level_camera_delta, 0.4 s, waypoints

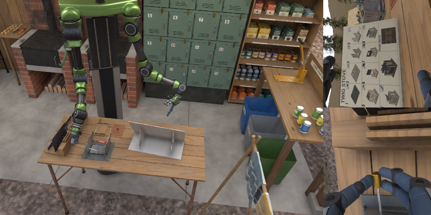R -597 1481 1330, -24 96 -14, 8 16 98, 7, tips 0 -13 144, 12 11 146, -12 12 146. L 110 1406 1678, -60 24 -76, 15 97 19, 126, tips 0 75 145, 12 -74 147, -12 -74 147. Base. Camera 1565, 3 64 77, 100 -4 0

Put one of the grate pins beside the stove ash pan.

R529522496498500480493t500521489i500481492m500480490 L500500500 B500500500
